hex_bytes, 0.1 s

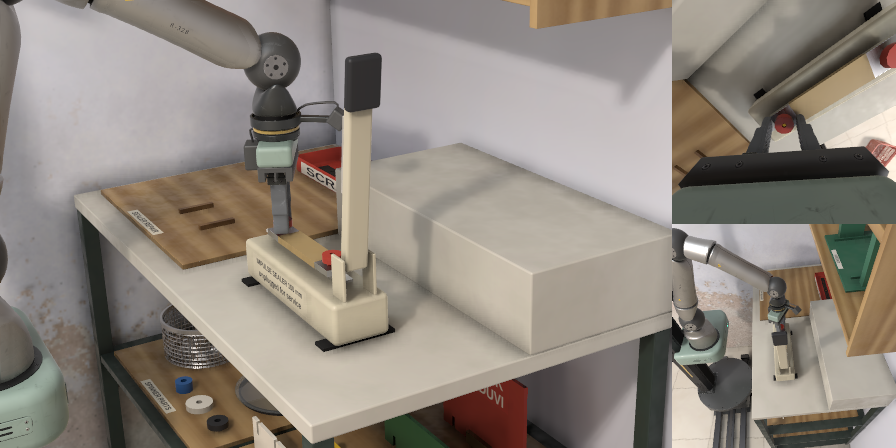R -97 546 1463, 1 100 0, -4 0 -100, 35. Base. Camera 645, -1 36 93, 100 4 0

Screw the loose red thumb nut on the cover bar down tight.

80080080080480152EAFA800800800
